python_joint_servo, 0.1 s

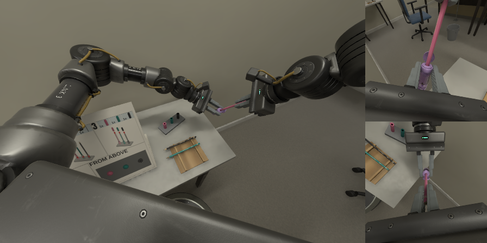R joints 109 35 -86 129 -69 -6 -89, 498 -103 234, 40 41 -82, 90 0 45, 6. L joints 93 25 -112 96 -7 17 -122, 548 -49 133, 0 -89 -46, -92 18 -35, 23. Torso joints 610. Base. Head 14 52. Camera 123 18 550, 60 15 -78, 25 -97 0
right.servo_j([1.900, 0.617, -1.505, 2.249, -1.203, -0.107, -1.556])
right.gripper.move(0.006)
left.servo_j([1.620, 0.436, -1.962, 1.684, -0.127, 0.290, -2.133])
left.gripper.move(0.023)
torso.move(0.610)
base.move(0.000, 0.000, 0.000)
head.move(0.249, 0.901)

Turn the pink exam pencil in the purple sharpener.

right.servo_j([1.891, 0.610, -1.504, 2.246, -1.208, -0.116, -1.002])
right.gripper.move(0.000)
left.servo_j([1.621, 0.436, -1.957, 1.688, -0.122, 0.291, -2.131])
left.gripper.move(0.000)
